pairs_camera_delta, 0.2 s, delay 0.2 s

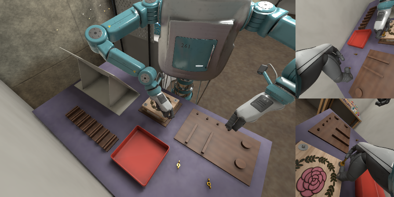R 82 80 716, 3 64 77, 62 59 -52, 19, tips 17 23 107, 17 69 108, 6 45 63. L 295 89 475, 3 64 77, 88 -38 28, 17, tips 17 -25 106, 17 -69 108, 6 -44 74. Base. Camera 656, -3 -64 -77

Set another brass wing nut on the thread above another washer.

R: position x=+0 y=-1 z=-1 grip=+3 thumb thumb_x=+0 thumb_y=-2 thumb_z=+0 index index_x=+0 index_y=+2 index_z=+0 middle middle_x=+0 middle_y=+0 middle_z=+0 | L: position x=-42 y=+39 z=+20 rotation rx=-0.2 ry=-7.4 rz=-8.9 grip=+12 thumb thumb_x=-2 thumb_y=+8 thumb_z=+1 index index_x=-1 index_y=-8 index_z=+0 middle middle_x=-1 middle_y=+0 middle_z=+0
